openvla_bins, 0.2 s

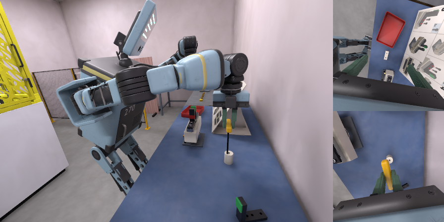R 227 49 544, 9 94 32, 94 3 -33, 17. L 154 -201 937, 10 93 34, 94 2 -33, 110. Base. Camera 430, -10 -93 -35

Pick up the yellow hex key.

129 129 128 128 128 128 0 128 128 128 128 128 128 255 128 128 128
